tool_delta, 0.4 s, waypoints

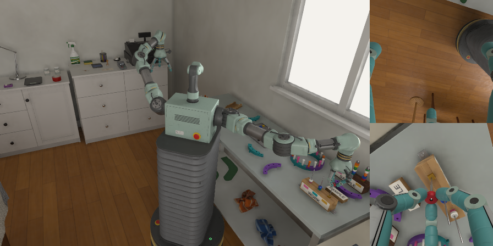R 747 890 1014, 0 100 -1, -82 0 57, 16, tips 0 -16 147, 14 8 146, -14 8 147. L -173 645 1998, 0 100 0, 94 0 -34, 142, tips 0 82 147, 71 -41 147, -71 -41 147. Base. Camera 1044, 1 49 87, 100 -2 0

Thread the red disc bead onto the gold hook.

R501500554500500500485t500503499i498498499m504498498 L500500500 B500500500
